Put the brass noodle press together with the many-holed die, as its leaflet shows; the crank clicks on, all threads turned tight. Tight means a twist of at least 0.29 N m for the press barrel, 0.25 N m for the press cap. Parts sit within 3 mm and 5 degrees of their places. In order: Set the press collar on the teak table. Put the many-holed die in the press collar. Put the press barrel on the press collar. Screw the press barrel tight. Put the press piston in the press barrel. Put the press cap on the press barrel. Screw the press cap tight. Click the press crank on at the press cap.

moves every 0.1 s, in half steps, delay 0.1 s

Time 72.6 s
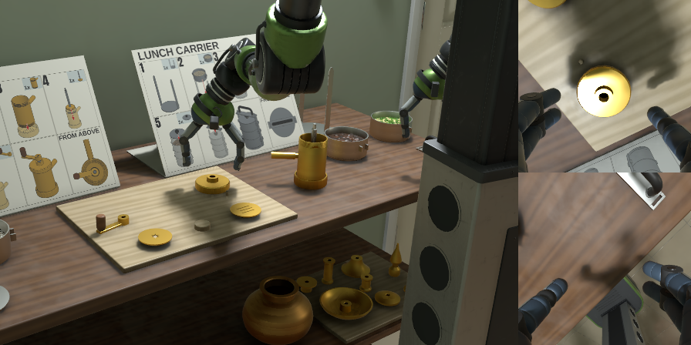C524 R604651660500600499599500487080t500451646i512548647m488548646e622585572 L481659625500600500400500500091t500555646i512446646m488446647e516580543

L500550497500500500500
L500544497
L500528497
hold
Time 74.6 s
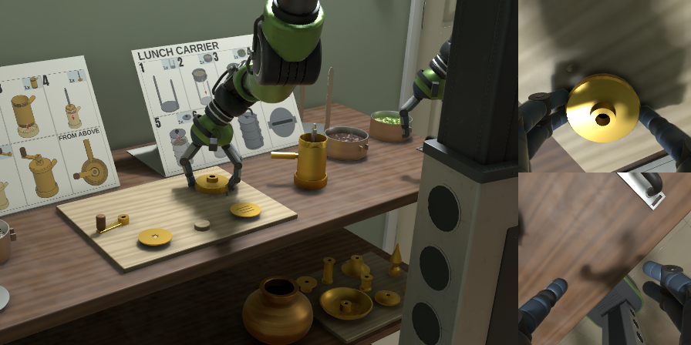C524 R604651660500600499599500487080t500451646i512548647m488548646e622585572 L481670624500600500400500500069t500542645i512456646m488456646e515578547

L500458500t500473495i500525497m500525497
L516430508
L536412516
L562404527
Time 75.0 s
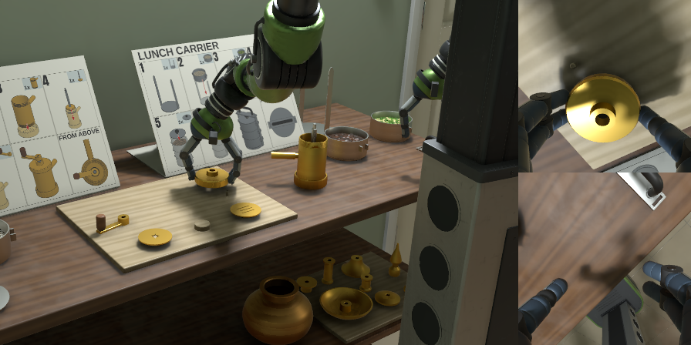C524 R604651660500600499599500487080t500451646i512548647m488548646e622585572 L482663625500600500400500500068t500542645i512457646m488457646e516579544

L582404534
L594410541
L600414546
L604422548
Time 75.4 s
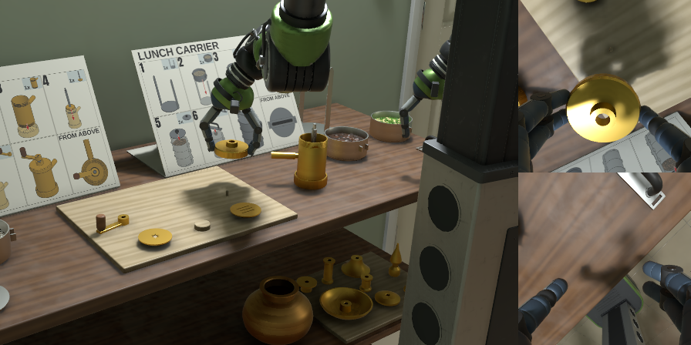C524 R604651660500600499599500487080t500451646i512548647m488548646e622585572 L493649630499600500400499500068t500542645i512457646m488457647e519579545

L608426550
L612434549
L614440551
L616454551
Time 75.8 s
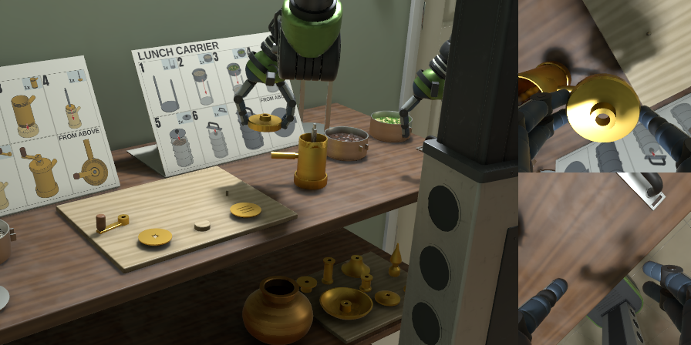C524 R604651660500600499599500487080t500451646i512548647m488548646e622585572 L511637639499600500400499500068t500542645i512457646m488457647e525576552

L614466551
L598482543
L575492532
L545498517
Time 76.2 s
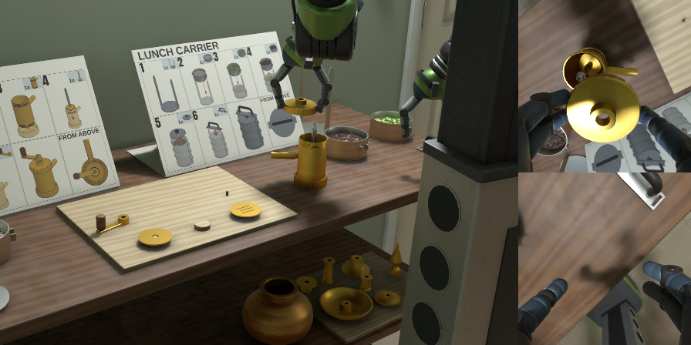C524 R605651660500600499599500487080t500451646i512548647m488548646e622585572 L530631648499600500400499500068t500542645i512457646m488457647e533569563

hold
hold
hold
hold
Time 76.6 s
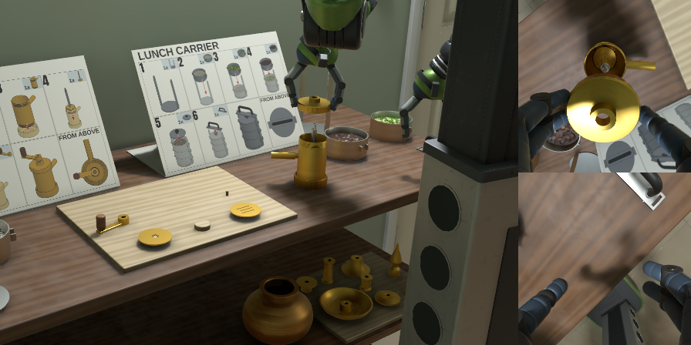C524 R604651660500600499599500487080t500451646i512548647m488548646e622585572 L536631650500600500400500500068t500542645i512457646m488457647e535566566

hold
L500508476
L502518454500500497500
L500532443
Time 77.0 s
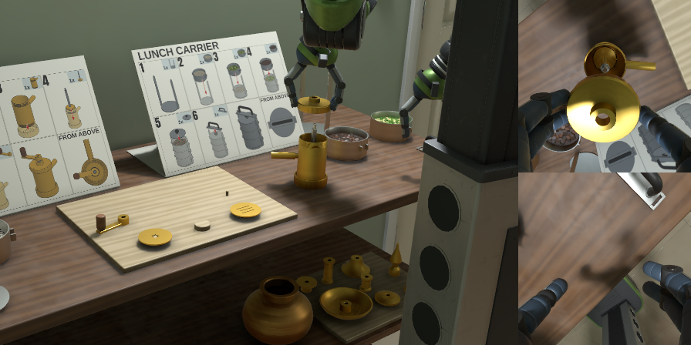C524 R604651660500600499599500487080t500451646i512548647m488548646e622585572 L536631650500600500400500500068t500542645i512457646m488457647e535567565

L500540448
L500546466502500499500
L500548483
L501542494
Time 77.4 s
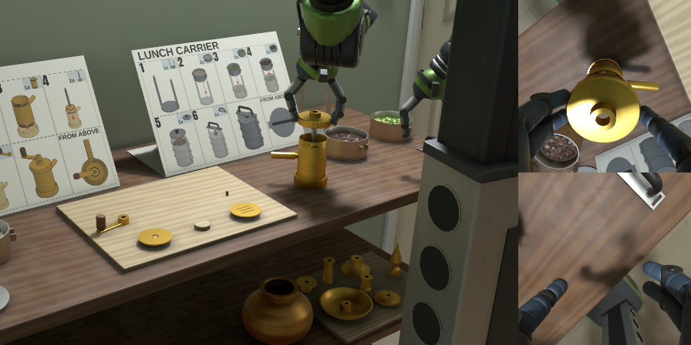C524 R604651660500600499599500487080t500451646i512548647m488548646e622585572 L536638642501600500400501500068t500542645i512457646m488457647e534572557

L499536498
L499532498
L498530497
L499520496
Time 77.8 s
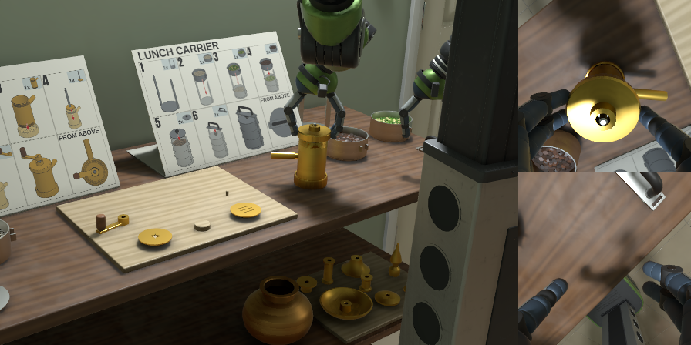C524 R605651660500600499599500487080t500451646i512548647m488548646e622585572 L536645641501600500400501500068t500542645i512457646m488457647e534572558

hold
hold
hold
L500506497498512501500
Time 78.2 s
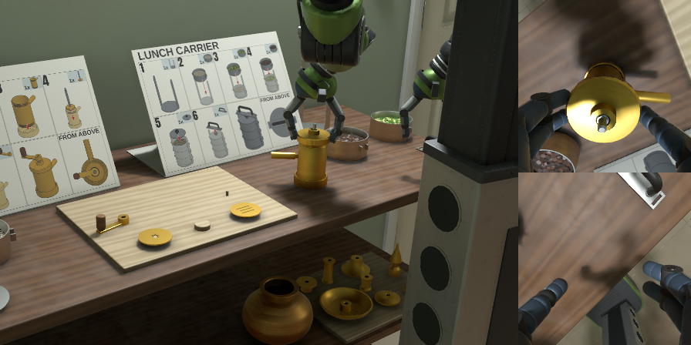C524 R604651660500600499599500487080t500451646i512548647m488548646e622585572 L536647641501600501400501500068t500542645i512457646m488457647e534571559

L500506497500526500500
L500506497500550500500
L500506497500568500500
L500506497500580500500
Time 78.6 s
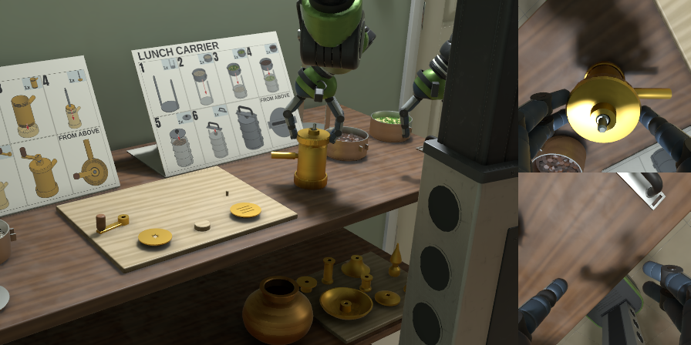C524 R604651660500600499599500487080t500451646i512548647m488548646e622585572 L536647641501600501401501512068t500542645i512457646m488457647e534573556

L500506497500586500500
L499504496500588500500
L499504496501586502500
L499504496503572500500
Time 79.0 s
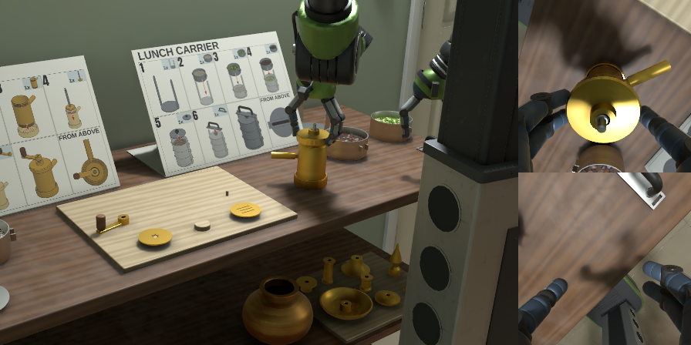C524 R604651660500600499599500487080t500451646i512548647m488548646e622585572 L536647642501600499417502556068t500542645i512457646m488457647e532577549

L499504496502554499500
L499504496502532499500
L499504496500516500500
hold
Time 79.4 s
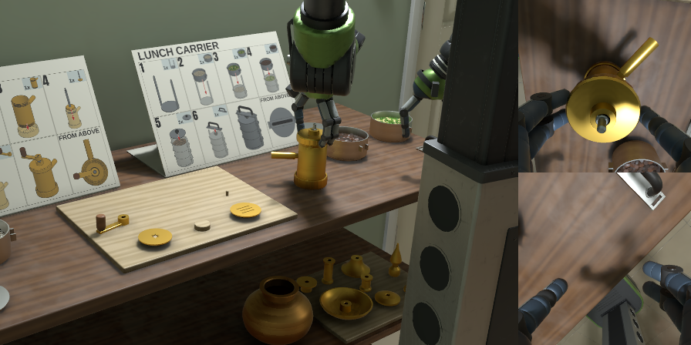C524 R604651660500600499599500487080t500451646i512548647m488548646e622585572 L536647642501600500442501581068t500542645i512457646m488457647e530580543

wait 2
L499506496t500482497i500514499m500514499
Lt500493500i500506500m500506500
Lt500501500i500499500m500499500
Lt500502500i500498500m500498500
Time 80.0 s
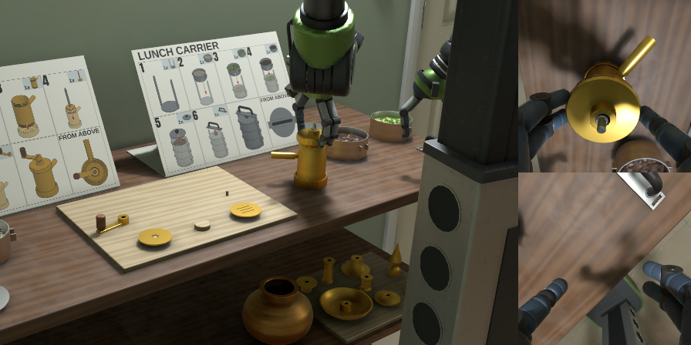C524 R604651660500600499599500487080t500451646i512548647m488548646e622585572 L536647642501600500444501583070t500543645i512456646m488456647e530580543

Lt500503500i500497500m500497500
Lt500504500i500496500m500496500
Lt500512500i500489500m500489500
Lt500516500i500486500m500486500
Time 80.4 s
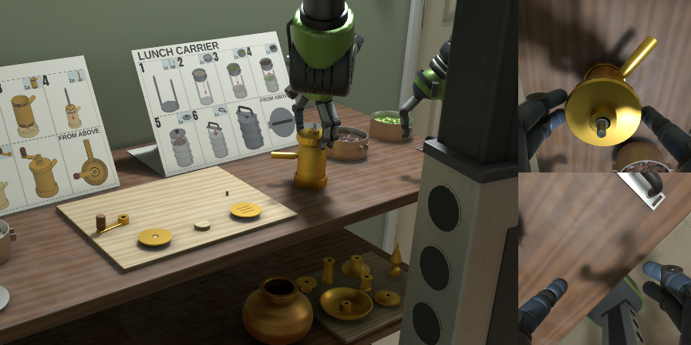C524 R604651660500600499599500487080t500451646i512548647m488548646e622585572 L536648642501600499444501583082t500549645i512450647m488450647e529580543

Lt500524500i500477500m500477500
Lt500519500m500484500
Lm500492500
Lt500504500i500496500m500496500
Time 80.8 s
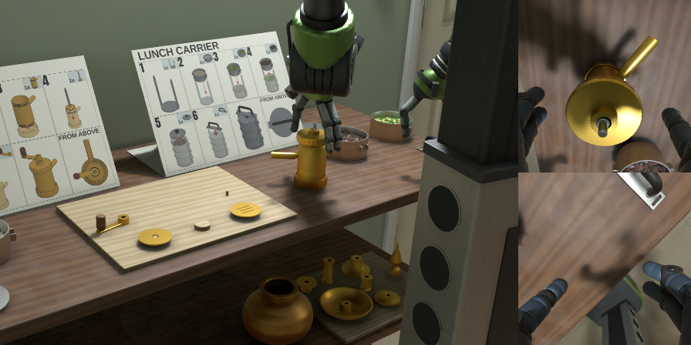C524 R604651660500600499599500487080t500451646i512548647m488548646e622585572 L536648641501600499444501583126t500573645i512428647m488429647e529580543

hold
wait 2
L499476496
L503458490499500498500
L516450474491500494500
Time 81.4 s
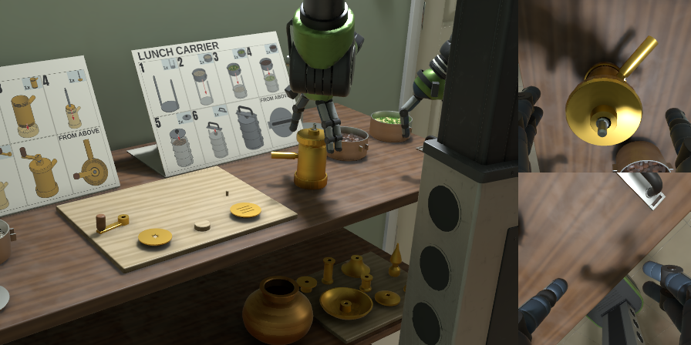C524 R604651660500600499599500487080t500451646i512548647m488548646e622585572 L536647641501600499444501583126t500575645i512426647m488426647e529580543

L529458454486500491500
L533476447483500490500
L528492453486500491500
L516510468490500493500
